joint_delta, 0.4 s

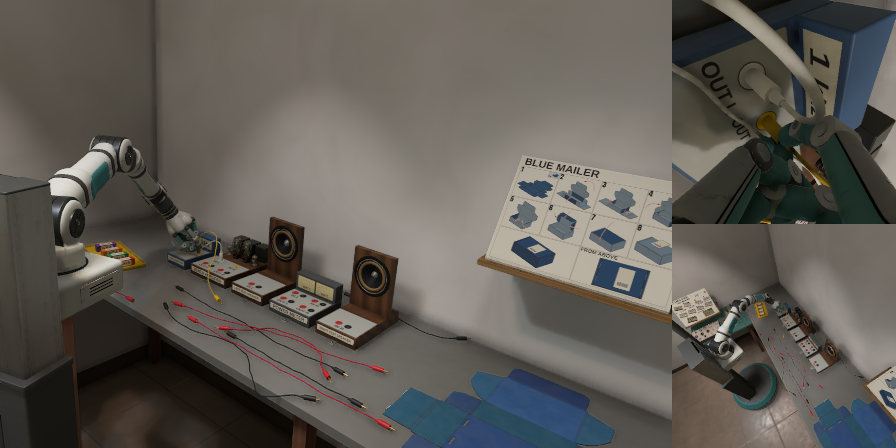R joints -19 68 58 -47 50 135, 812 114 77, 38 -47 -80, -2 -87 50, 22, tips 0 23 110, 7 -4 143, -16 -18 82, -6 7 143, -16 -5 147. Torso joints 704. Base. Camera -771 -934 787, 91 29 -30, 33 -94 9

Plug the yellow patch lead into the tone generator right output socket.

R500499502500499500501t500505489i506498500m504502511r497505500l500500500 B500500500
